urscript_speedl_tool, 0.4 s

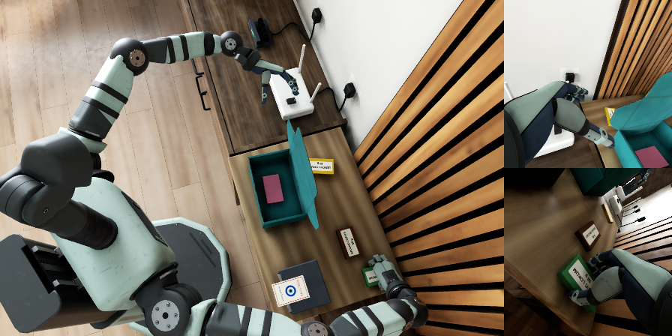R 369 1122 65, 13 99 4, -28 0 96, 47, tips 13 9 105, 18 69 105, 3 69 105, -10 68 102. L 84 944 552, 26 50 -83, -95 0 -30, 81, tips 13 10 103, 18 -89 104, 3 -90 105, -11 -90 102. Base. Camera 1135, 0 94 33, 100 0 0

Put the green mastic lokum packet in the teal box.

speedl(in_tool([0.007, 0.007, -0.033, 0.01, 0.01, 0.03]), a=5) # right
rq_move(154) # right
set_thumb([0.000, 0.000, 0.000]) # right
set_index([0.000, 0.000, 0.000]) # right
set_middle([0.000, 0.000, 0.000]) # right
set_ring([0.000, 0.000, 0.000]) # right
speedl(in_tool([0.000, 0.000, 0.000, 0.00, 0.00, 0.00]), a=5) # left
rq_move(0) # left
set_thumb([0.000, 0.000, 0.000]) # left
set_index([0.000, 0.000, 0.000]) # left
set_middle([0.000, 0.000, 0.000]) # left
set_ring([0.000, 0.000, 0.000]) # left
set_base([0.000, 0.000, 0.000])
